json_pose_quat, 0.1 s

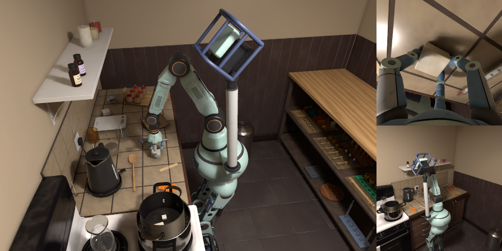R 329 -48 934, 1 0 -100, -6 -100 0, 49, tips 0 -48 148, 18 15 147, -20 16 147. Base. Camera 288 1268 2034, -10 -81 -57, -99 13 -2
{"arm": {"position": [0.329, -0.048, 0.934], "rotation": [0.001, 1.000, -0.028, 0.004], "gripper": 0.049, "thumb": [0.000, -0.048, 0.148], "index": [0.018, 0.015, 0.147], "middle": [-0.020, 0.016, 0.147]}, "base": [0.000, 0.000, 0.000]}

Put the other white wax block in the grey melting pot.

{"arm": {"position": [0.330, -0.048, 0.934], "gripper": 0.034, "thumb": [0.000, -0.030, 0.145], "index": [0.016, 0.004, 0.145], "middle": [-0.021, 0.010, 0.146]}}
